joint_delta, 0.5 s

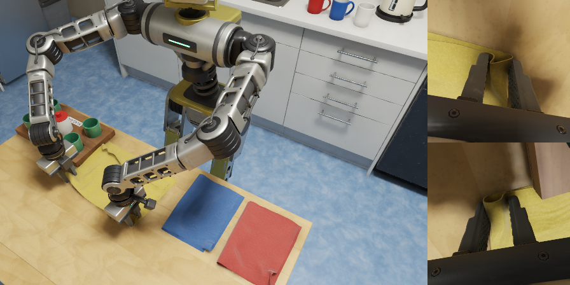R joints 76 41 -104 83 -95 69 137, 466 -232 814, -7 0 -100, -100 6 7, 24. L joints 82 12 -114 68 -84 66 -37, 482 60 818, -8 0 -100, 100 -5 -8, 25. Torso joints 447. Base. Camera 807 524 1691, -60 -35 -72, -51 86 1

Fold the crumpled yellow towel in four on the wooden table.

R497508495521490498515483 L500508495524491491518483 B500500500
